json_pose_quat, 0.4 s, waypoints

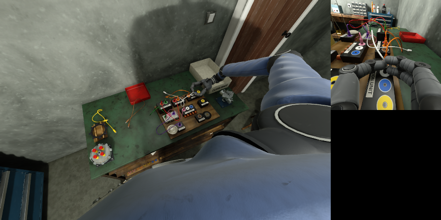R 667 -523 898, 1 94 -33, 100 0 4, 0, tips 0 -11 160, 15 6 158, -15 13 162. Base. Head -24 58. Camera 114 -33 1744, 49 -21 -85, -40 -92 0
{"arm": {"position": [0.667, -0.523, 0.898], "rotation": [0.398, -0.569, -0.586, -0.417], "gripper": 0.000, "thumb": [0.000, -0.011, 0.160], "index": [0.015, 0.006, 0.158], "middle": [-0.015, 0.013, 0.162]}, "base": [0.000, 0.000, 0.000], "head": [-0.411, 1.012]}

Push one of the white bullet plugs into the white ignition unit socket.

{"arm": {"position": [0.665, -0.531, 0.888], "rotation": [0.396, -0.572, -0.587, -0.415], "thumb": [0.000, 0.009, 0.144], "index": [0.015, -0.006, 0.150], "middle": [-0.015, -0.008, 0.149]}}
